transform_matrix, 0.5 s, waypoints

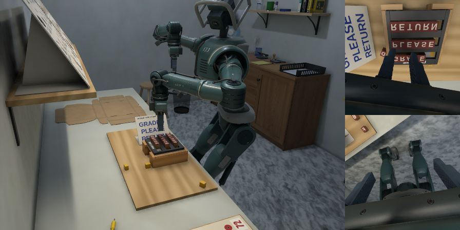R 272 -50 290, 0 0 -100, 0 -100 0, 110. L 355 351 139, 0 0 -100, -6 100 0, 27. Base. Camera 386 1398 628, -7 -92 -39, -100 7 1
right matrix: 1.000 0.000 0.000 0.272 0.000 -1.000 0.000 -0.050 0.000 0.000 -1.000 0.290; gripper: 0.110
left matrix: -0.998 -0.064 -0.004 0.355 -0.064 0.998 0.002 0.351 0.004 0.003 -1.000 0.139; gripper: 0.027
base: 0.000 0.000 0.000

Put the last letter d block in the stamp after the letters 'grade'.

left matrix: -0.457 -0.890 0.001 0.400 -0.890 0.457 -0.001 0.311 0.001 -0.001 -1.000 0.119
